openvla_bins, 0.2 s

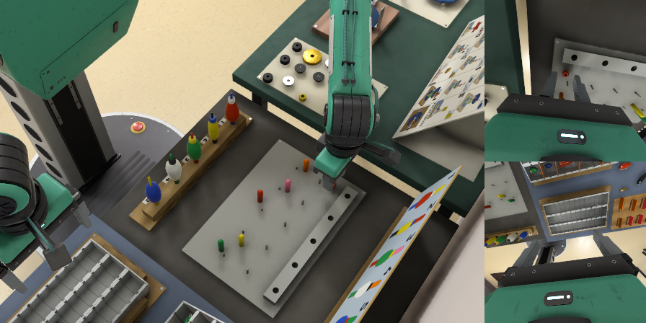R -262 124 791, 1 52 85, -61 68 -41, 110. L 186 32 1157, 1 52 85, -61 68 -41, 33. Base. Camera 1797, -2 -53 -85

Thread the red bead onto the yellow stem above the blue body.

128 128 128 128 128 128 255 128 132 133 128 128 128 76 128 128 128
